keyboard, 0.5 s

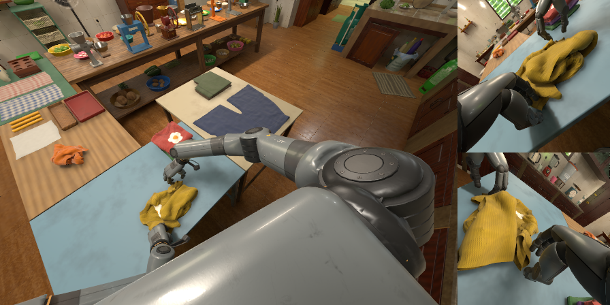R -273 753 329, -6 100 -3, -87 -6 -48, 35, tips 17 21 123, 26 73 124, 6 73 124, -15 73 121. L -273 769 70, -2 100 2, 70 3 -71, 26, tips 17 -26 124, 25 -68 125, 6 -68 125, -14 -68 121. Base. Camera 797, 0 83 55, 100 0 0

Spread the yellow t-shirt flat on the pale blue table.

R> d1 f14 s3 k1 e7 x1 L> f7
